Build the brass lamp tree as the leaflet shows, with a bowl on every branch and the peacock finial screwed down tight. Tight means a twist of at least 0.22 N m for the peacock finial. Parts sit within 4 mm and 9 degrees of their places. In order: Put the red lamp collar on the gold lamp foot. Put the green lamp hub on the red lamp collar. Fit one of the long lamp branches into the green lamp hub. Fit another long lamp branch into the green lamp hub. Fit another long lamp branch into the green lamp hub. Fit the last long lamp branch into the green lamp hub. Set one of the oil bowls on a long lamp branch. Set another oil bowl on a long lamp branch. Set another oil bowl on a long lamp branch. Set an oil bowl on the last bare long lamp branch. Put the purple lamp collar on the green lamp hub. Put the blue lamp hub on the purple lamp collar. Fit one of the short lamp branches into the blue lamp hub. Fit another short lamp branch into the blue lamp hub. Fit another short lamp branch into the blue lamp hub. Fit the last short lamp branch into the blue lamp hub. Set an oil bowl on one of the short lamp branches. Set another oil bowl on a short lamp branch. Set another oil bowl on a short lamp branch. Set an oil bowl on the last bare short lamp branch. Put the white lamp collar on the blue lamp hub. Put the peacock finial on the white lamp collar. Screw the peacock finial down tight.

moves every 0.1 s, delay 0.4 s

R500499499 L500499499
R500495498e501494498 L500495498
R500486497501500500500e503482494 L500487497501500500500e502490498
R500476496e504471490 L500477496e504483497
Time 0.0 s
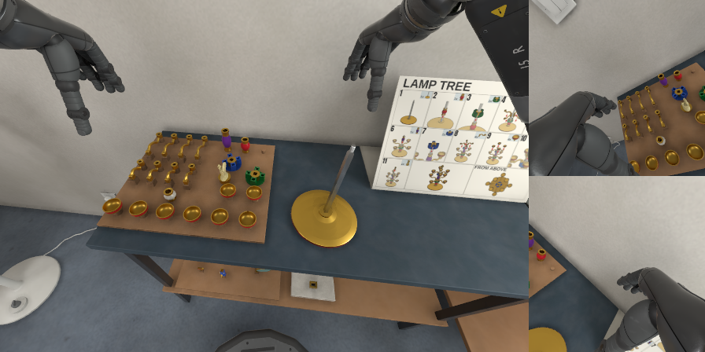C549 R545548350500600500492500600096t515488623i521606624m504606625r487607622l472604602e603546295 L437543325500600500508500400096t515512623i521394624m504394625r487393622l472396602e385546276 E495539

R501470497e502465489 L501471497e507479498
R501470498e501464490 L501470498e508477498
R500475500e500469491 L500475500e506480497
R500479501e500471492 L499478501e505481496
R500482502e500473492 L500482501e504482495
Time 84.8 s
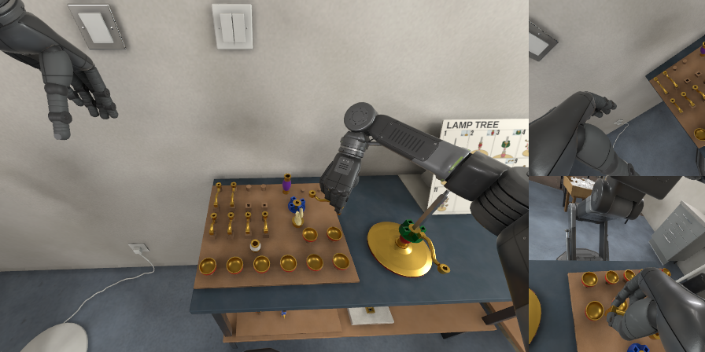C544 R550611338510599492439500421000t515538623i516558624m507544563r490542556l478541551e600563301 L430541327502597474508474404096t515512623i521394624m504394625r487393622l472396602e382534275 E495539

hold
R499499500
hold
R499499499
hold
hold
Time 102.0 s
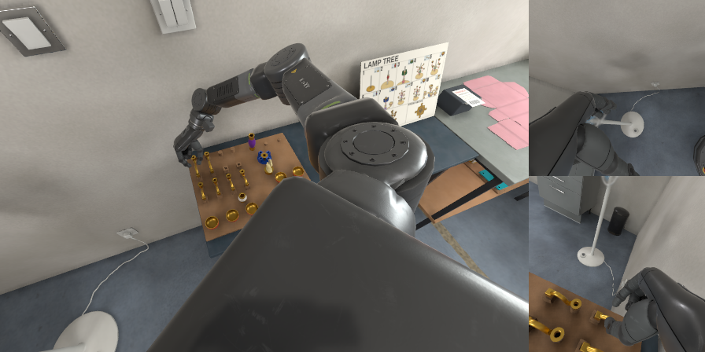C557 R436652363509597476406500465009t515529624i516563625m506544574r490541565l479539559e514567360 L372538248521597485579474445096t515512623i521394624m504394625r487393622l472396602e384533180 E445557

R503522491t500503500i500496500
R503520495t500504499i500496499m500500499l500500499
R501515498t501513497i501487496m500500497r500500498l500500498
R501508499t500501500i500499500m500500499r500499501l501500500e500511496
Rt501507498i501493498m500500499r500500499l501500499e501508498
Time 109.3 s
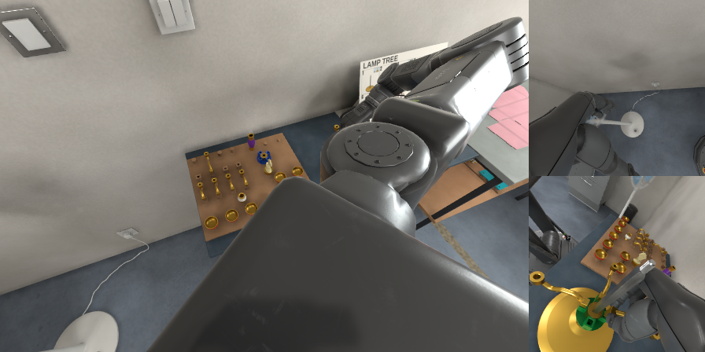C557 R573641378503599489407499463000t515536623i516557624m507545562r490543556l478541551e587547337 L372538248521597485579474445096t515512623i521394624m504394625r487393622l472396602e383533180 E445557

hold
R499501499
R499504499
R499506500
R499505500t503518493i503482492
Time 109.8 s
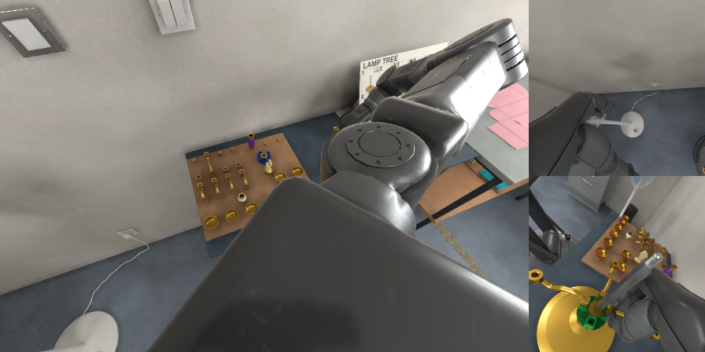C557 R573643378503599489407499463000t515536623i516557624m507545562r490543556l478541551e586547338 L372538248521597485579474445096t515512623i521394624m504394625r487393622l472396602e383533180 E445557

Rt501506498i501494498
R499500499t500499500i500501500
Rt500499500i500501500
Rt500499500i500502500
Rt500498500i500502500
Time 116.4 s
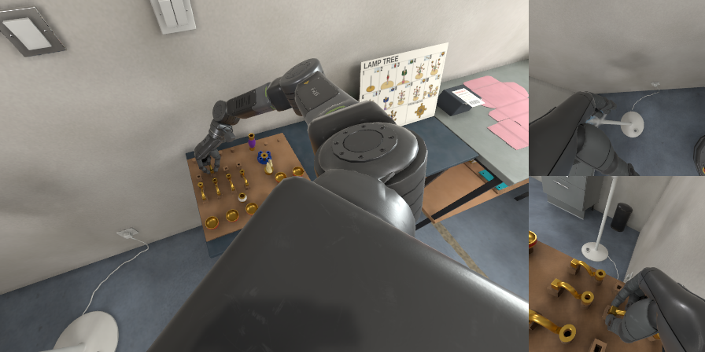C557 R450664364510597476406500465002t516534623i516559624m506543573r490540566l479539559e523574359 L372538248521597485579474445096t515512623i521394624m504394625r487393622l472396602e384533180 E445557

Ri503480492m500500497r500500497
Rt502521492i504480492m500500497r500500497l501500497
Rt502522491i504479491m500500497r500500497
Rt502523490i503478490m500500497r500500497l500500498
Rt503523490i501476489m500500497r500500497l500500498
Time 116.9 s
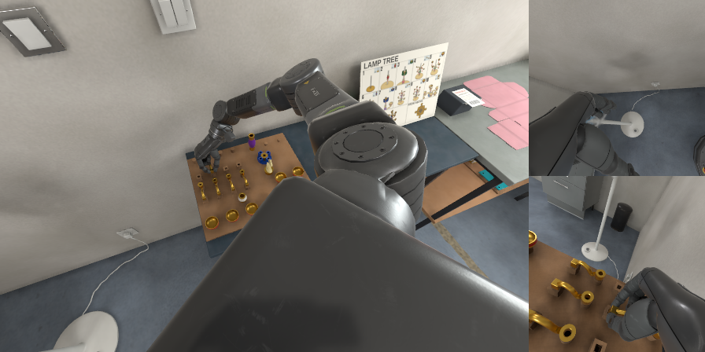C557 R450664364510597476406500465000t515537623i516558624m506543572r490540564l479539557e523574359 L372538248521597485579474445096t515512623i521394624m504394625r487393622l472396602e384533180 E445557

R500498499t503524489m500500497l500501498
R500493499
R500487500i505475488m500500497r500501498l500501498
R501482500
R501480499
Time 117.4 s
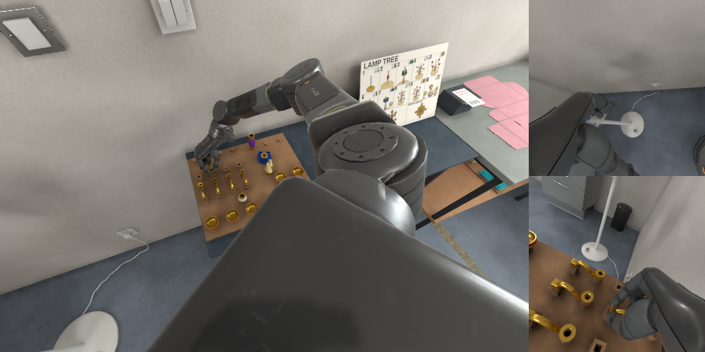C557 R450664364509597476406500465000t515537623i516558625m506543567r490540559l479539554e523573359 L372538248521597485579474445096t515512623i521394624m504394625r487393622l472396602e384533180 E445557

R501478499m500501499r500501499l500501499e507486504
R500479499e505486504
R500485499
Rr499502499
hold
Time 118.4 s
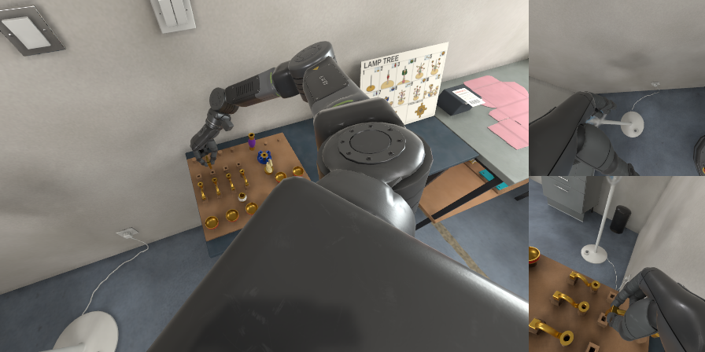C557 R450653364510597476406501465000t515537623i516558625m506544563r490543556l478541551e527566361 L372538248521597485579474445096t515512623i521394624m504394625r487393622l472396602e384533180 E445557

R520464512502515501500
R524457516502521500500e545471497
R529451518503527500500
R531447519504532500500
R532447519505535500500
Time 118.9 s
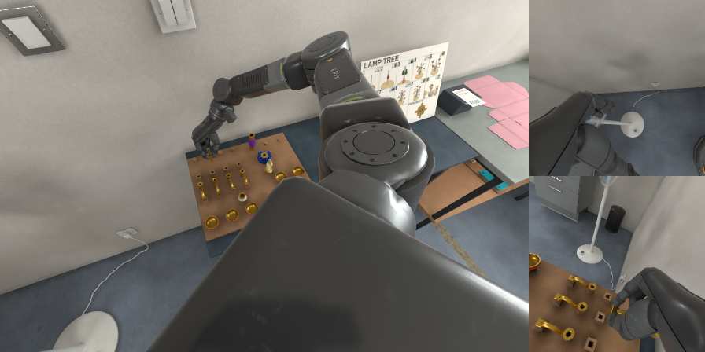C557 R454643367507597476404500471000t515537623i516558625m506544563r490543556l478541551e534562362 L372538248521597485579474445096t515512623i521394624m504394625r487393622l472396602e384533180 E445557

R530446519505535499500
R528450518504532499500
R525454517503527499500
R522461515502521499500
R517468512501515498500t505524490
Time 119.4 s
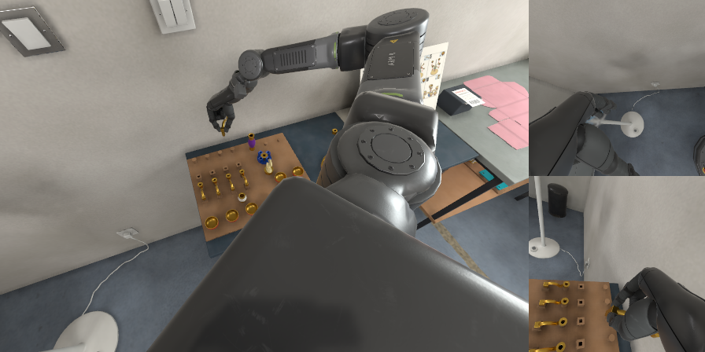C557 R467619377496598483402500521000t515537623i516558625m506544563r490543556l478541551e560549357 L372538248521597485579474445096t515512623i521394624m504394625r487393622l472396602e383533180 E445557

R513476508501509498500
R509483505501505499500
R505490502
hold
hold
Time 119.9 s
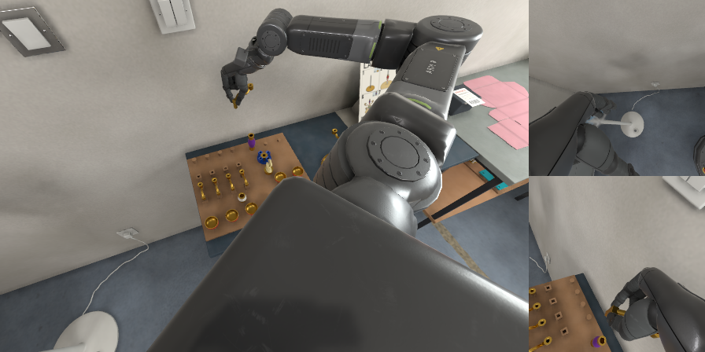C557 R478600385492599489417500556000t515537623i516558625m506544563r490543556l478541551e574549348 L372538248521597485579474445096t515512623i521394624m504394625r487393622l472396602e383533180 E445557

R499499499
hold
hold
hold
R499499498
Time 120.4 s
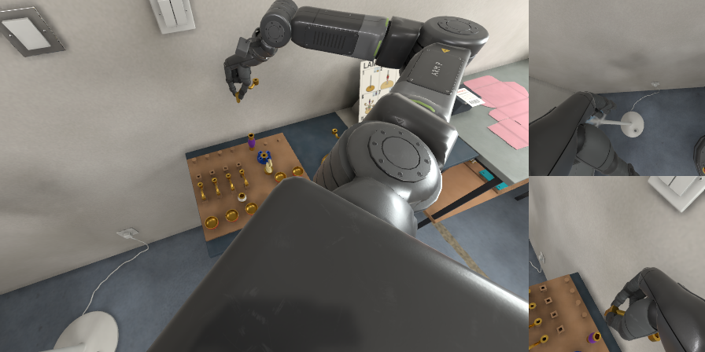C557 R480597386492599490419500558000t516537623i516558625m506544563r490543556l478541551e576549347 L372538248521597485579474445096t515512623i521394624m504394625r487393622l472396602e383533180 E445557

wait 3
B500500499
Rt502524490 B500499493
B499498480
B499497465
B498496452
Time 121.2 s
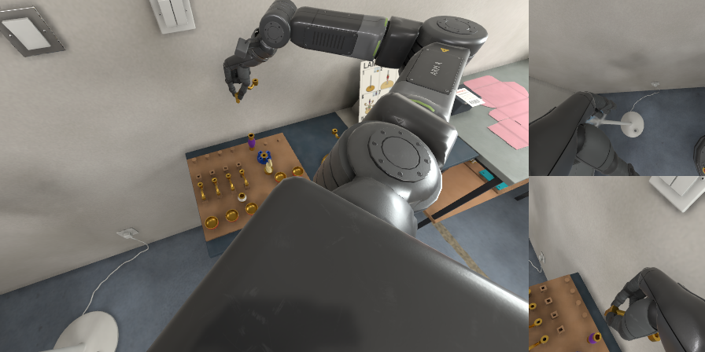C557 R480597386492599490419500558000t516537624i516558625m506544563r490543556l478541551e576549347 L372538248521597485579474445096t515512623i521394624m504394625r487393622l472396602e383533180 E445557

B498494441
B497493431
B497493426
B497493424
B498494425
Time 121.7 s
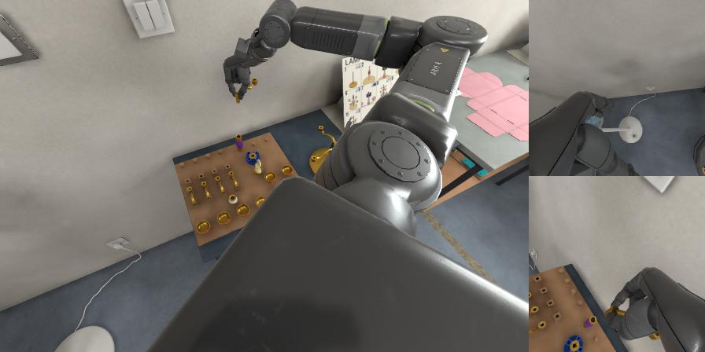C557 R480597386493599490419500558000t515537624i516558625m506544563r490543556l478541551e576549348 L372538248521597485579474445096t515512623i521394624m504394625r487393622l472396602e384533180 E445557

B498494429
B497494435
B498495445
B498496456
B499497470
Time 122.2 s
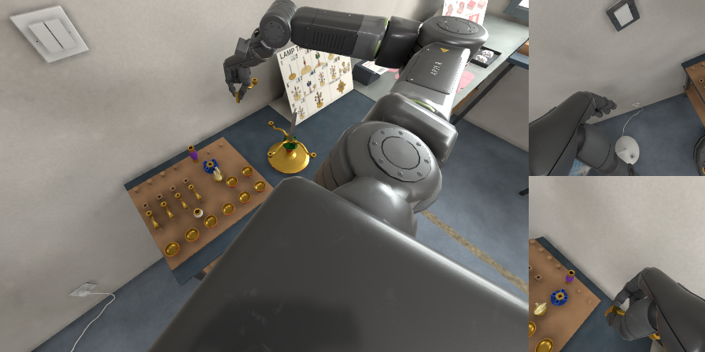C557 R480597386492599489419500558000t515537624i516558625m506544563r490543556l478541551e576549347 L372538248521597485579474445096t515512623i521394624m504394625r487393622l472396602e383533180 E445557

B499498485
hold
R499498499500500499500
hold
hold
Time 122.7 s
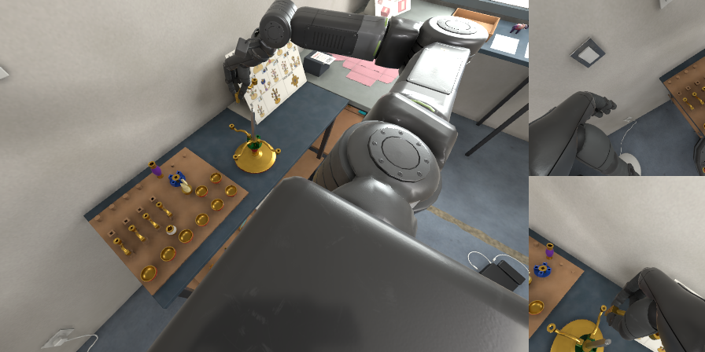C557 R479597386492599490419500558000t515537624i516558625m506544563r490543556l478541551e576549347 L372538248521597485579474445096t515512623i521394624m504394625r487393622l472396602e383533179 E445557

hold
hold
R500499499
hold
hold
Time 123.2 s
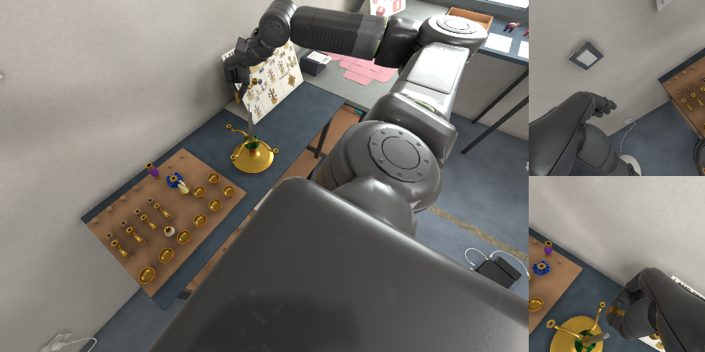C557 R480597386493599489419500558000t515537624i516558625m506544563r490543556l478541551e576549348 L372538248521597485579474445096t515512623i521394624m504394625r487393622l472396602e383533180 E445557

R501493500
R505488502
R512488507
R519494512
R521505513
R519516513
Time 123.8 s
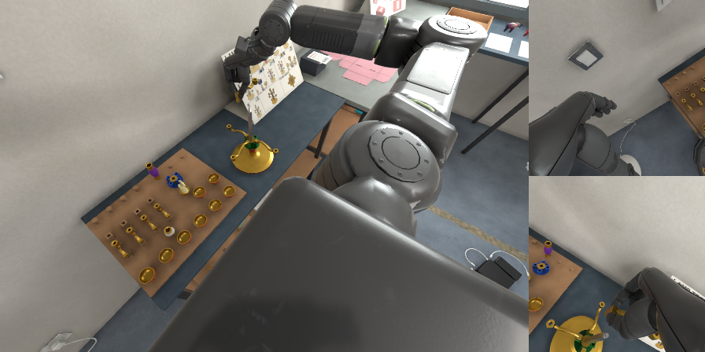C557 R480596386493599489419500558000t515537624i516558625m506544563r490543556l478541551e576549348 L372538248521597485579474445096t515512623i521394624m504394625r487393622l472396602e383533180 E445557

R513529509500499500500
R510540506
R508551505499499499500
R508556505
R507555503
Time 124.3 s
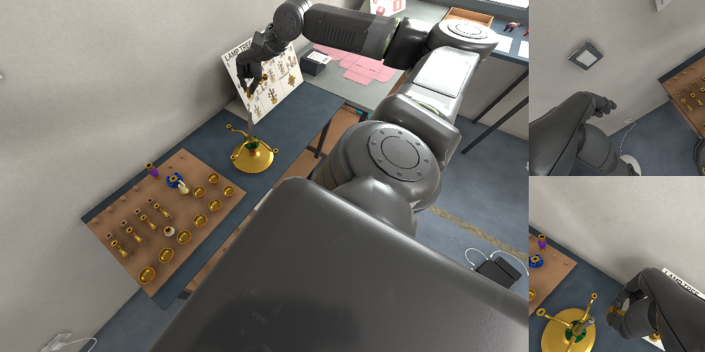C557 R488598392493599489419500558000t515537624i516558625m506544563r490543556l478541551e579549345 L372538248521597485579474445096t515512623i521394624m504394625r487393622l472396602e383533180 E445557

R504549500
R500541496
R497534492
R495524491
R495516492
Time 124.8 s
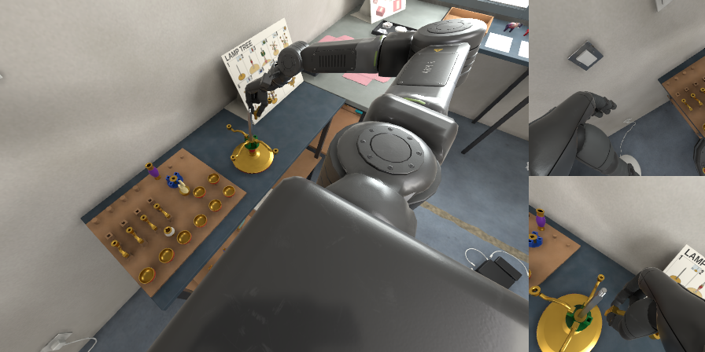C557 R492624395494599488418502557000t515537624i516558625m506544563r490543556l478541551e577549347 L372538248521597485579474445096t515512623i521394624m504394625r487393622l472396602e383533180 E445557

R497507495
hold
hold
hold
hold
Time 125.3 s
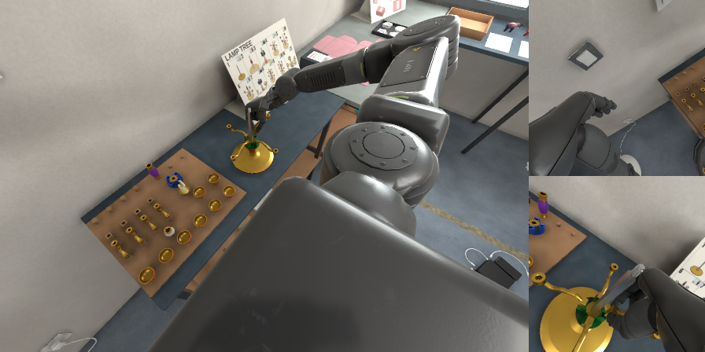C557 R491638392494599488418502557000t515537624i516558625m506544563r490543556l478541551e572550350 L372538248521597485579474445096t515512623i521394624m504394625r487393622l472396602e383533180 E445557

R500500498504500502500
R500502497508501504500
R501504496507501504500
R500504497
R500504499
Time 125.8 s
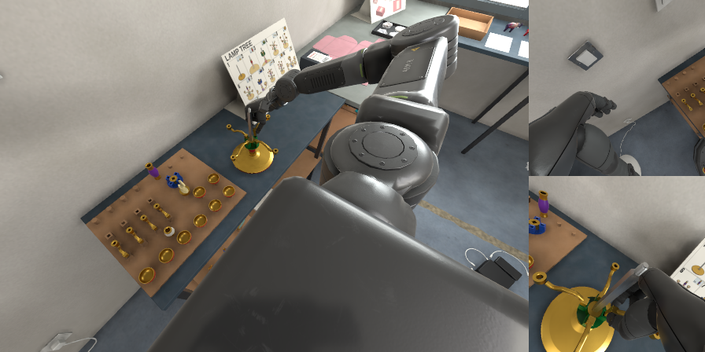C557 R491639392494599488418501557000t515537624i516558625m506544563r490543556l478541551e571550350 L372538248521597485579474445096t515512623i521394624m504394625r487393622l472396602e383533180 E445557

R499504500
R500503500
hold
hold
hold
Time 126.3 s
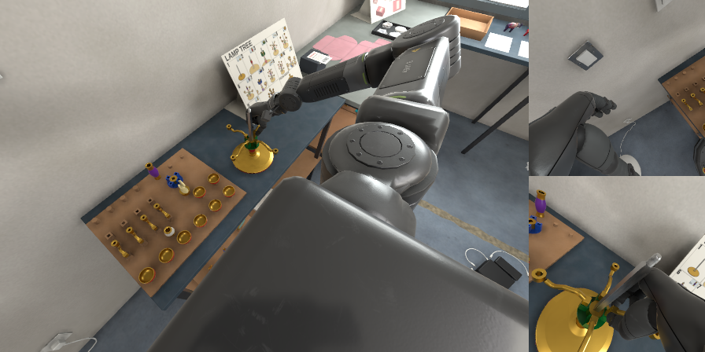C557 R491641392489599496419494558000t515537624i516558625m506544563r490543556l478541551e572550350 L372538248521597485579474445096t515512623i521394624m504394625r487393622l472396602e383533180 E445557

hold
R499501499
R500503499
R500505498
R500505499t503518493i504481492
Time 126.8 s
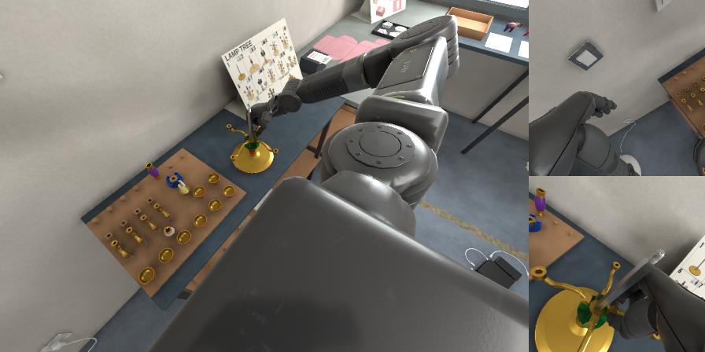C557 R491642392489599495419494558000t515537624i516558625m506544563r490543556l478541551e572550350 L372538248521597485579474445096t515512623i521394624m504394625r487393622l472396602e383533180 E445557

Rt501506498i501493498
R500501498t500499500i499500500
Rt500498500i498501500
Rt500498500i499501499
Rt500498500i499501499
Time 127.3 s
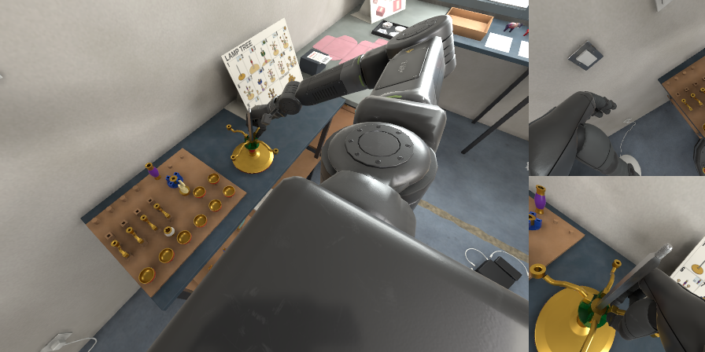C557 R491644392489599496419494558000t516537624i519558625m506544563r490543556l478541551e570551351 L372538248521597485579474445096t515512623i521394624m504394625r487393622l472396602e383533180 E445557

Rt500494500i499504499m500500502r500499501l500499501
Ri499505500m500499505r500499502l501498503
Rm500499504r500498506l501498505
Rt500498501i500501501m500499507r500499504
Rm500500505
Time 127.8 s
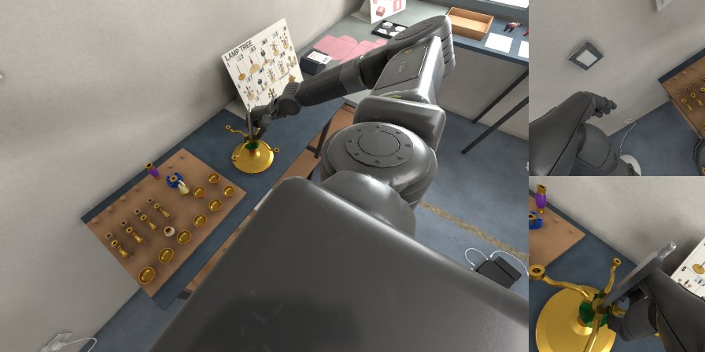C557 R491645392489599496419494558004t515534624i516562625m506544563r490543556l478541551e570551351 L372538248521597485579474445096t515512623i521394624m504394625r487393622l472396602e383533180 E445557

Rm500500505r500500502l500500502
hold
Rr500500502l500500502
R500498500m500501501r500500502
R501492502r500500502l501500502
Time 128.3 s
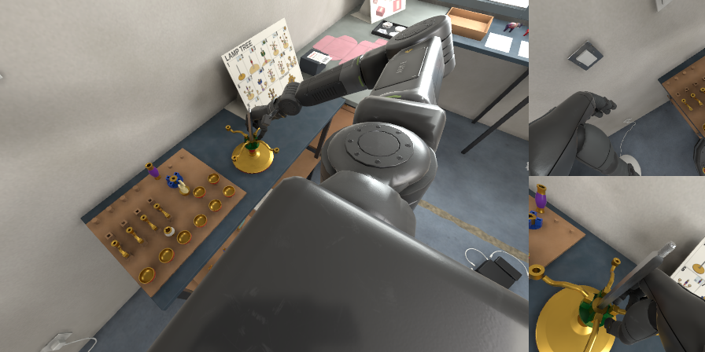C557 R491645392489599496419494558011t515528625i515566626m506543572r490541561l479539556e570551351 L372538248521597485579474445096t515512623i521394624m504394625r487393622l472396602e383533180 E445557

R504484503r500500502
R508478501500499500500
R512477498500498500500r500499501
R509483497
hold
hold
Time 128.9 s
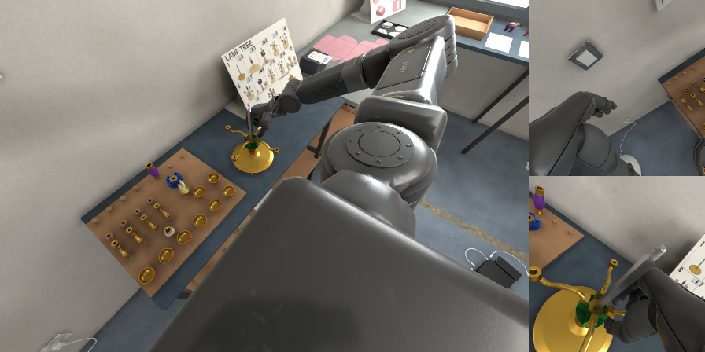C557 R491642393489599496419494558011t515528625i516566626m506544574r490541565l479539559e572550350 L372538248521597485579474445096t515512623i521394624m504394625r487393622l472396602e383533180 E445557

hold
hold
hold
Rt500499500i499502500m500500501
Rt500490501i500512502m499501510
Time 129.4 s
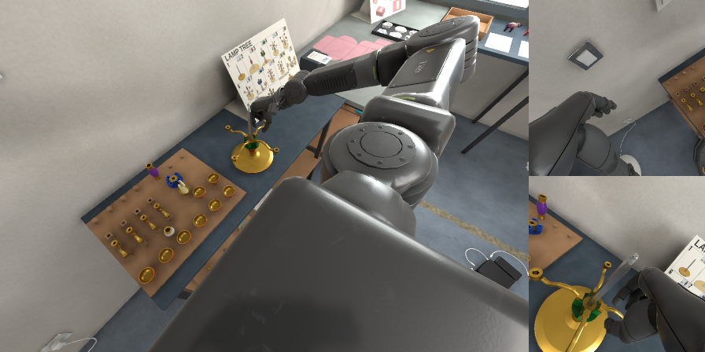C557 R495636393489599495418494556011t515528625i516566626m506544574r490540566l479539559e576549347 L372538248521597485579474445096t515512623i521394624m504394625r487393622l472396602e383533180 E445557

Rt500476502i503524502m498513534
Rt500466499i506532499m499542546
Rt500470497i505524497m499554536
Ri506515497m502546515
Rm502525502
Ri502503499
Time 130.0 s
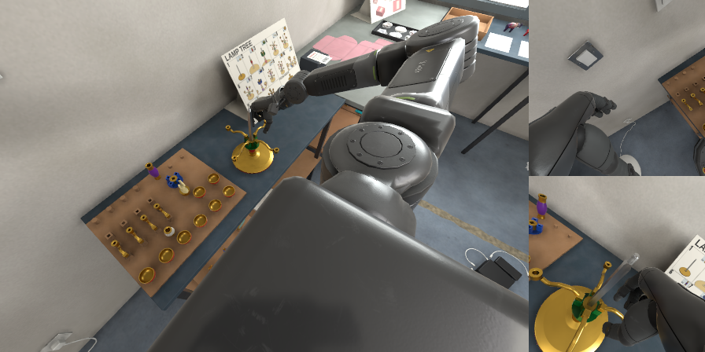C557 R495636392489599495418494556030t515517626i516579628m505545590r490540566l479539559e576549347 L372538248521597485579474445096t515512623i521394624m504394625r487393622l472396602e383533180 E445557

hold
hold
hold
hold
hold
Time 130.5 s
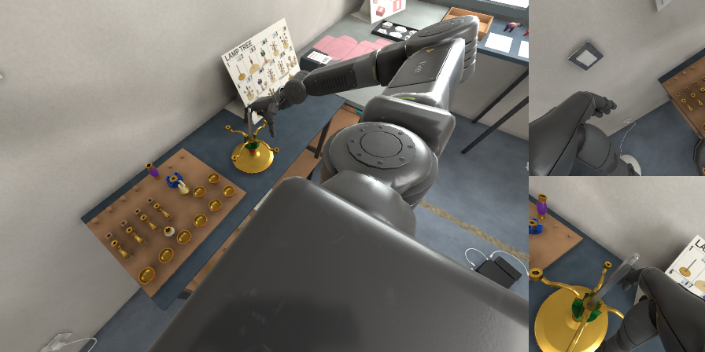C557 R495636392489599495418494556096t515488623i524606624m506606626r490540566l479539559e576549347 L372538248521597485579474445096t515512623i521394624m504394625r487393622l472396602e383533180 E445557

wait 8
R499498499t500503501i500498501
R498493497t500511502i500490502m500494500
R495485495500499500500t500516501i500485501m500488500e505501496
R492475493500498499500i500488500m500488500e508502494
R489467491501496499500t500509499i500491499m500488500e508502493
R486459488501495499500t500505500i500490500m500488500e507500494
R482453485501493499500t500507500i500495500m500489500e504499496
R477452481501492498500t500506500i500496500m500495500e499499500
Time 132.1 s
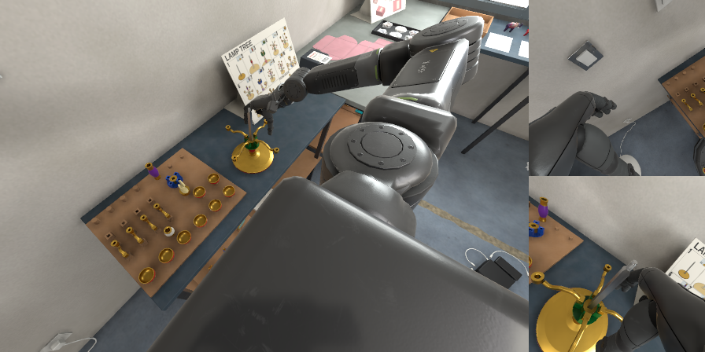C557 R494633391490599495417494556079t515501625i524593626m506597625r490540566l479539559e577548346 L372538248521597485579474445096t515512623i521394624m504394625r487393622l472396602e383532180 E445557

R471458477501491498500m500499500e493499505
R463470471501490498500t501512499i500493500m500495499r500500498l500500499e484499513
R457484466501490498500t500503500i500498500m500498500r500501500l500501500
R457500465501490498500t500498500i500501500r500500501l500500501
R459512467501490498500m500502500r500500501l500500501
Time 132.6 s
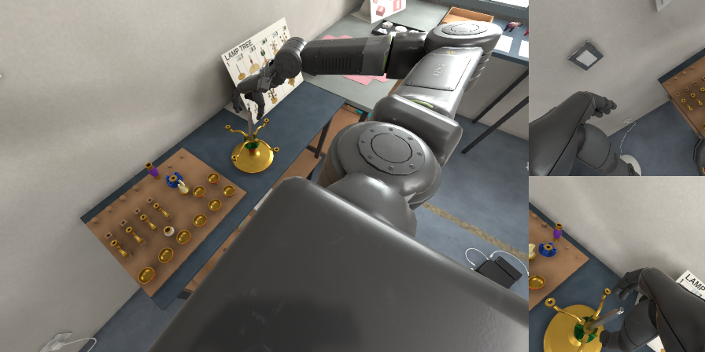C557 R485612385492600496412495547056t515511624i524583625m506583625r490540566l479539559e580549344 L372537248521597485579474445096t515512623i521394624m504394625r487393622l472396602e383533180 E445557

R467528473501490498500m500501500
R474540478502490498500
R480552482502490499500e468505515
R483556485502491499500
R485555487501492499500
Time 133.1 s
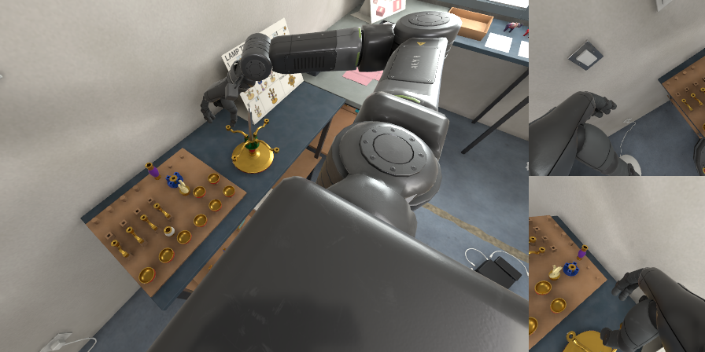C557 R466610370497600497405498531053t515513624i524581625m506581625r490540566l479539560e569548352 L372538248521597485579474445096t515512623i521394624m504394625r487393622l472396602e383533180 E445557

R488550489501494499500
R491542490501496500500
R494534491501498500500
R497524493
R499516495
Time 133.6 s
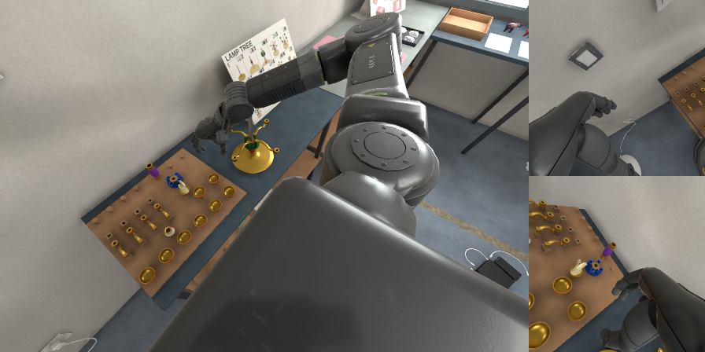C557 R456636362500600499401500516053t515513624i524581625m506581625r490540566l478539560e552552359 L372538248521597485579474445096t515512623i521394624m504394625r487393622l472396602e383533180 E445557

R500508497
hold
hold
hold
hold
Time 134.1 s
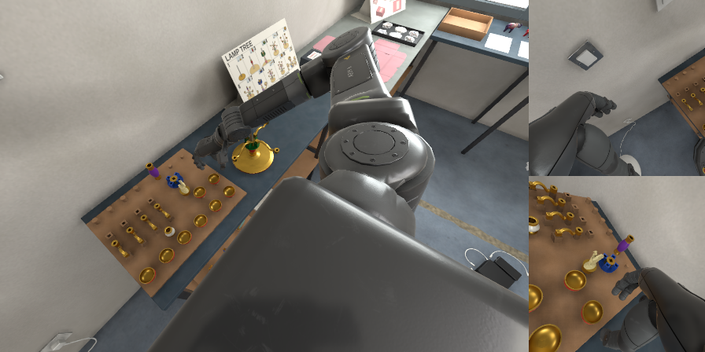C557 R454651358500600500401500513053t515513624i524581625m506581625r490540566l478539560e544559361 L372538248521597485579474445096t515512623i521394624m504394625r487393622l472396602e384533180 E445557

hold
hold
R502498500
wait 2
R500499499
hold
R500503496
R499509492
